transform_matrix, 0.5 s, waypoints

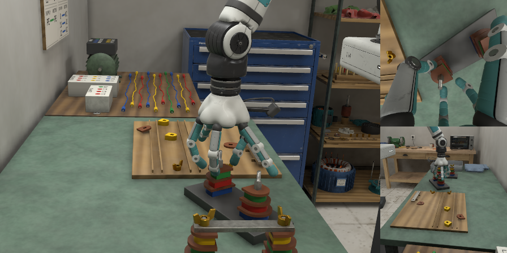R 518 198 91, 0 0 -100, 86 51 0, 55, tips 0 -36 146, 113 -36 129, 21 29 146, -21 29 146, -113 -37 129. Base. Camera 671 1071 451, -9 -95 -31, -100 9 4
matrix: -0.510 0.860 -0.002 0.518 0.860 0.510 -0.002 0.198 -0.001 -0.002 -1.000 0.091; gripper: 0.055; thumb: 0.000 -0.036 0.146; index: 0.113 -0.036 0.129; middle: 0.021 0.029 0.146; ring: -0.021 0.029 0.146; little: -0.113 -0.037 0.129
base: 0.000 0.000 0.000

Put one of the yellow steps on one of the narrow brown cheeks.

matrix: -0.510 0.860 -0.002 0.518 0.860 0.510 -0.002 0.198 -0.001 -0.003 -1.000 0.145; little: -0.113 -0.036 0.129
